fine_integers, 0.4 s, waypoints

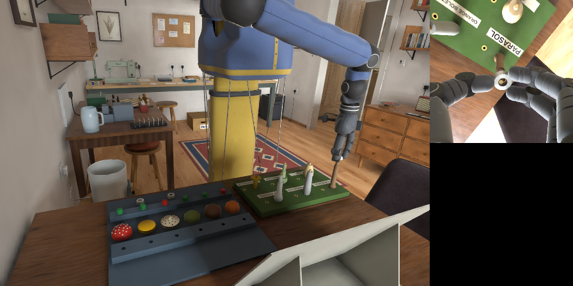R 671 40 904, -2 3 -100, -51 86 4, 16, tips 0 -21 157, 15 18 160, -15 18 160. Base. Camera 1310 -721 1293, -86 35 -36, 37 93 3
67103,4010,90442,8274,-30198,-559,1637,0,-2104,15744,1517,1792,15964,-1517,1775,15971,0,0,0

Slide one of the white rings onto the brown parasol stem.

67123,4029,90508,8269,-30200,-564,1198,0,-1903,15700,1517,1623,15897,-1517,1607,15905,-5,-16,0
